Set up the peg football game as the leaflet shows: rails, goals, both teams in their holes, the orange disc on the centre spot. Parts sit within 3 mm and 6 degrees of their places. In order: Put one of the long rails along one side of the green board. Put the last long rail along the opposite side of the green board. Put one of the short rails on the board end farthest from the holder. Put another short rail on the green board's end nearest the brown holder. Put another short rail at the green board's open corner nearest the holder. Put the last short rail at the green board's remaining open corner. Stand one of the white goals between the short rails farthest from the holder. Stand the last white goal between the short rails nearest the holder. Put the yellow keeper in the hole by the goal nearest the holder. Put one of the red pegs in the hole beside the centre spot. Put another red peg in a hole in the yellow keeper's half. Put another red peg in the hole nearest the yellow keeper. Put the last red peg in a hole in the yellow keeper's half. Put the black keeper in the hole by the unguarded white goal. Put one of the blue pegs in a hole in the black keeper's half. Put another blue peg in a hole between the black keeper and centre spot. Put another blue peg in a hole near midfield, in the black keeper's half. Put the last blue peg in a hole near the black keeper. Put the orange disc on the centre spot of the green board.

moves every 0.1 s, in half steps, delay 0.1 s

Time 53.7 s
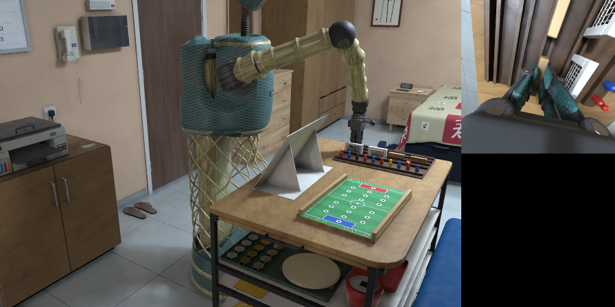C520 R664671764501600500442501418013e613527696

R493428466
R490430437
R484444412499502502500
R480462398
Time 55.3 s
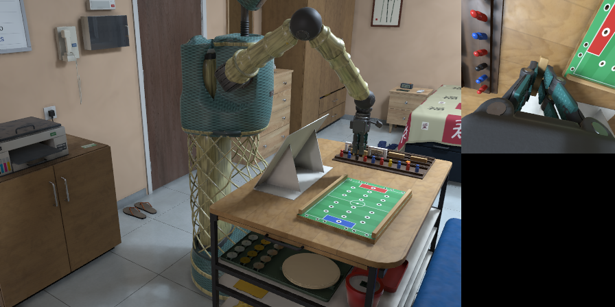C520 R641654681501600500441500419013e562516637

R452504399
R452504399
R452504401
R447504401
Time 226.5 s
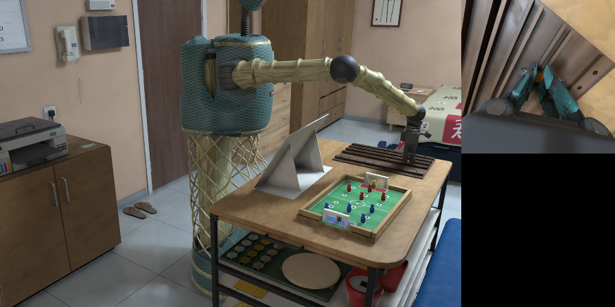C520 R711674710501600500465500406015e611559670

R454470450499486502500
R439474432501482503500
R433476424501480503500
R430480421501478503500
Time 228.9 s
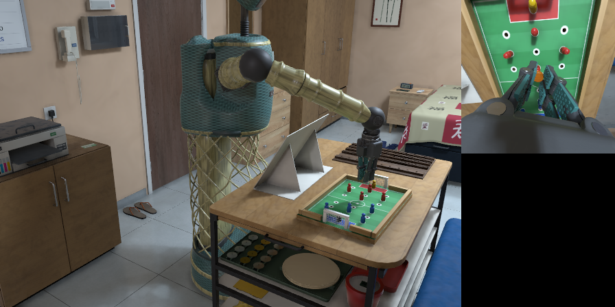C520 R625657612500600500556500417015e514550607

R472556469498492499500
R486556487
R495548496499498502500
R500534500
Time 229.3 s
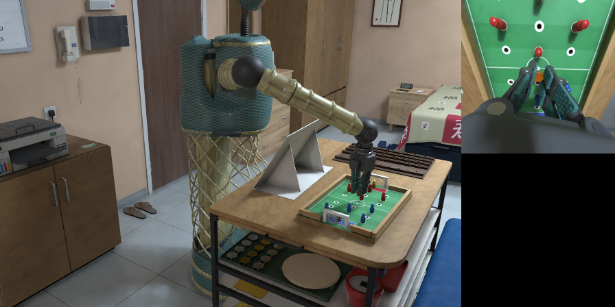C520 R620668606500600500561500420015e514554606

R502520501
R499510502
hold
hold
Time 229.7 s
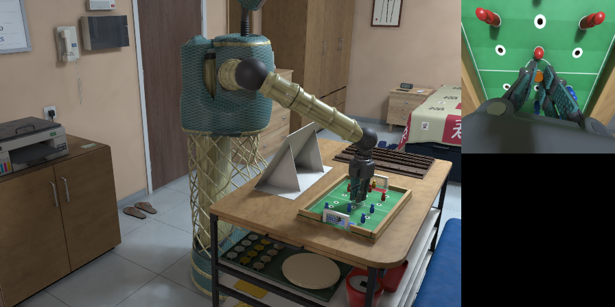C520 R620673606499600499561500421015e515555606

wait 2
R501500503
R501504503
R502508501
R502510501
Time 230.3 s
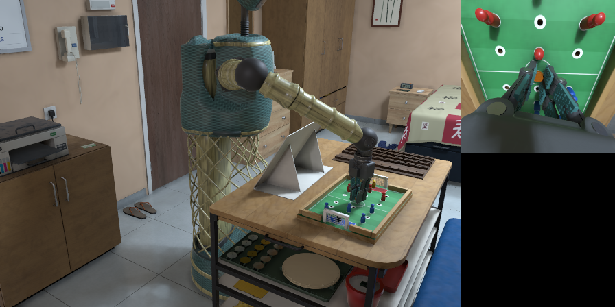C520 R620673606500600499561500421015e516555606

R502510501
R499510502
R499508502
R499504502499500497500
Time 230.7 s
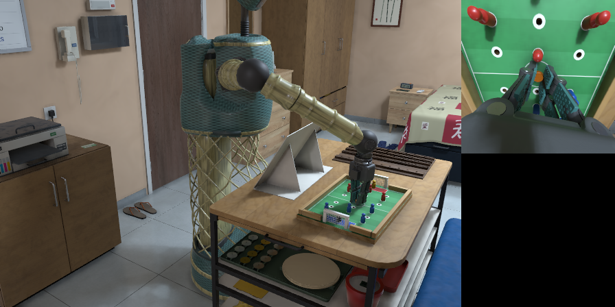C520 R620676606499600499561500421015e517556606

hold
R499500502500500500500
hold
hold
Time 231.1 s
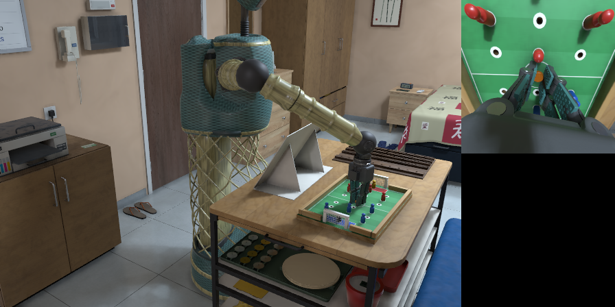C520 R620676606500600499561499421015e517556606

R502500501500500500517
hold
hold
hold
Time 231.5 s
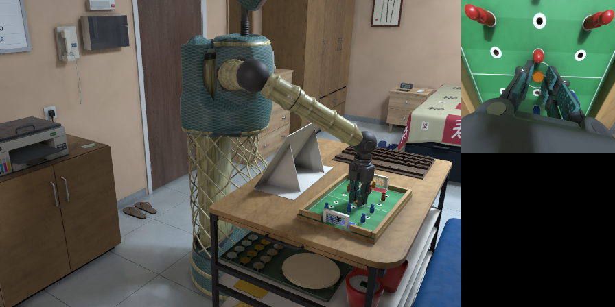C520 R620676606500600499561499421032e517556606

R499494502
R499470502
R499440502
R499416502
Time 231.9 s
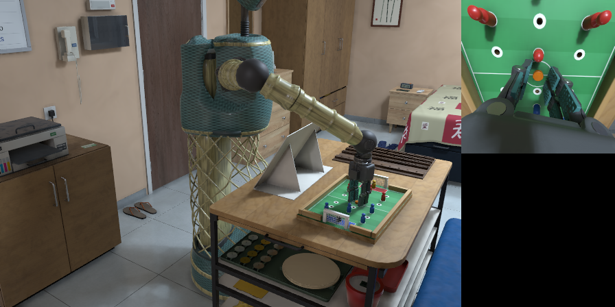C520 R620672606500600499561499421032e514554606

R501406503500500500514
R502406501
R500414500499500502526
R499430502
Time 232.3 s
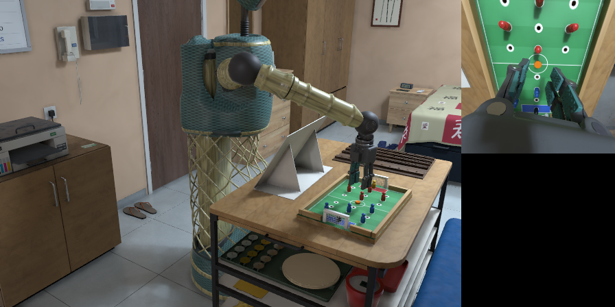C520 R620653606501600499561499421050e508548606

R501448503
R501472503
hold
hold
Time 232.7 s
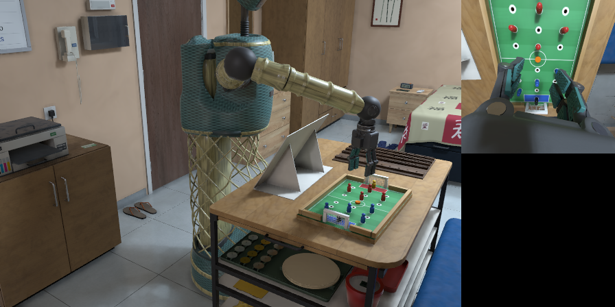C520 R620643606500600499561499421060e506546607

R500500500
hold
hold
hold
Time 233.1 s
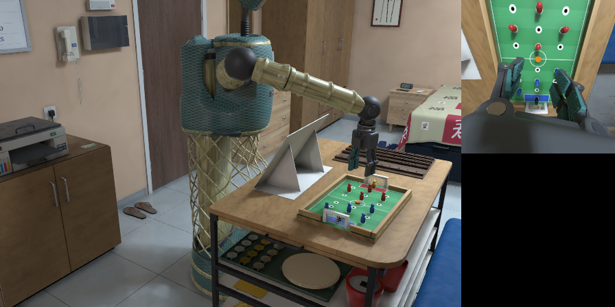C520 R620644606500600499561499421060e506546607

hold
hold
hold
hold
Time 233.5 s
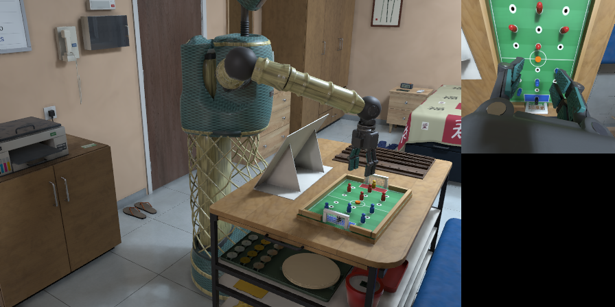C520 R620644606500600499561499421060e506546607

hold
hold
hold
hold
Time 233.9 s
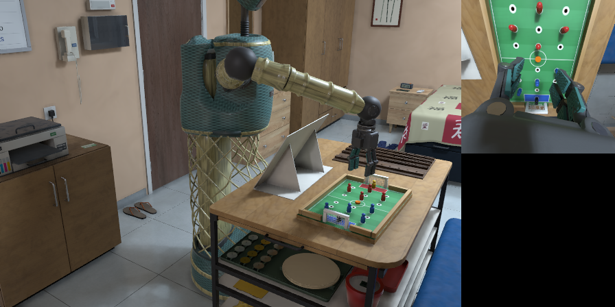C520 R620644606500600499561499421060e506546607

done
